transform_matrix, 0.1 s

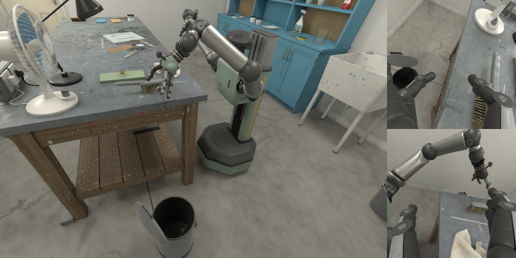R 371 -57 1129, 20 93 -31, 92 -7 38, 126, tips 0 -75 145, 23 74 147, 0 74 147, -23 74 147. L 694 269 1019, 72 1 -69, 22 -95 21, 60, tips 0 40 145, 23 -102 129, 0 -38 146, -23 -103 129. Camera 831 1059 1402, -31 -71 -64, -93 37 4
right matrix: -0.335 0.921 0.199 0.371 0.361 -0.069 0.930 -0.057 0.870 0.384 -0.309 1.129; gripper: 0.126; thumb: 0.000 -0.075 0.145; index: 0.023 0.074 0.147; middle: 0.000 0.074 0.147; ring: -0.023 0.074 0.147
left matrix: 0.655 0.218 0.724 0.694 0.303 -0.953 0.013 0.269 0.692 0.211 -0.690 1.019; gripper: 0.060; thumb: 0.000 0.040 0.145; index: 0.023 -0.102 0.129; middle: 0.000 -0.038 0.146; ring: -0.023 -0.103 0.129

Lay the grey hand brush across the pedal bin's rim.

right matrix: -0.335 0.921 0.200 0.371 0.362 -0.070 0.930 -0.057 0.870 0.384 -0.310 1.129
left matrix: 0.720 0.144 0.679 0.678 0.198 -0.980 -0.001 0.218 0.665 0.135 -0.734 1.023; gripper: 0.061; thumb: 0.000 0.041 0.145; index: 0.023 -0.103 0.129; middle: 0.000 -0.039 0.147; ring: -0.023 -0.103 0.128
